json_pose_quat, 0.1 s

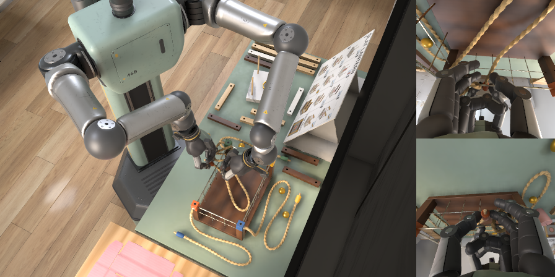R 406 37 105, 29 17 -94, -52 86 0, 11, tips 0 -15 145, 23 24 147, 0 13 148, -23 -21 97. L 460 73 102, -47 -28 -84, 50 -87 1, 15, tips 0 16 145, 23 -19 147, 0 -16 147, -23 22 98. Base. Camera 1058 -305 1442, -46 25 -85, 55 83 -6
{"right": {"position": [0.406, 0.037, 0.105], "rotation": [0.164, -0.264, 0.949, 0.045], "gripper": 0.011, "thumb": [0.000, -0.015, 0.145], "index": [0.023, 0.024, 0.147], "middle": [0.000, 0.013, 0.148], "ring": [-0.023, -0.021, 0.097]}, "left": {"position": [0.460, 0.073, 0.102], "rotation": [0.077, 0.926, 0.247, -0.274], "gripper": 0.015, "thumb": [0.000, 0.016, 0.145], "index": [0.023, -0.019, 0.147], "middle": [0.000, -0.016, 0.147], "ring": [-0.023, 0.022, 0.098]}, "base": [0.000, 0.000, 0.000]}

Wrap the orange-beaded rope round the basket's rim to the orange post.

{"right": {"position": [0.388, 0.025, 0.133], "rotation": [0.178, -0.261, 0.948, 0.049], "gripper": 0.000, "thumb": [0.000, -0.008, 0.142], "index": [0.023, 0.025, 0.147], "middle": [0.000, 0.005, 0.144], "ring": [-0.023, -0.021, 0.098]}, "left": {"position": [0.477, 0.103, 0.140], "rotation": [0.073, 0.929, 0.250, -0.264], "thumb": [0.000, 0.017, 0.145]}}
